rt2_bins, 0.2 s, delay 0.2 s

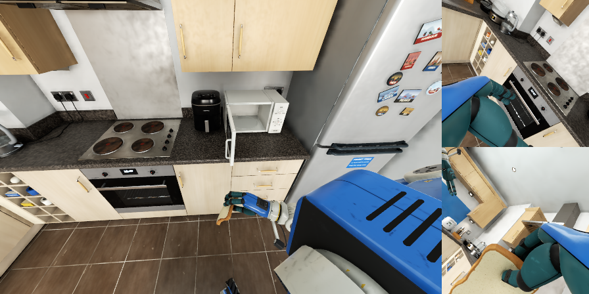R 359 -201 164, 62 57 -54, 40 37 84, 8, tips 15 35 125, 21 57 125, 4 57 126. L 390 350 299, 44 -82 -36, -76 -56 34, 96, tips 15 12 123, 21 -106 124, 4 -106 125. Base. Head -29 39. Camera 127 -43 660, 68 -37 -63, -48 -88 0

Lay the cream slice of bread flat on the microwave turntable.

0 128 127 128 128 128 128 238 128 128 128 128 128 128 128 128 128 128 127 128 129 128 128 0 128 128 128 128 128 128 128 128 128 147 84 128 128 128
